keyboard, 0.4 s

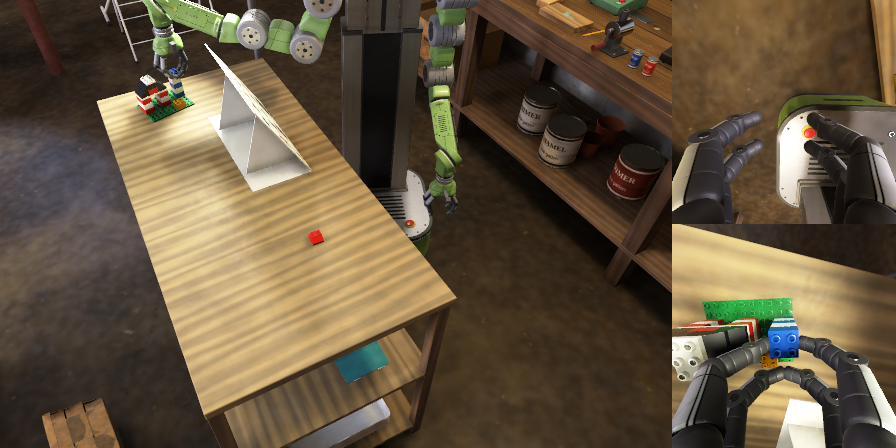R -572 964 1620, -2 100 2, 76 0 65, 25, tips 18 -20 146, 18 21 145, -18 5 141, -18 -5 141. L 366 1423 1403, 0 100 0, -100 0 -5, 49, tips 18 33 146, 18 -33 146, -18 -33 146, -18 33 146. Base. Camera 1865, -1 73 68, 100 2 0

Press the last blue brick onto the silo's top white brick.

R> r5 thumb -1 -29 14 index 0 41 21 middle 0 23 13 ring 0 -23 14
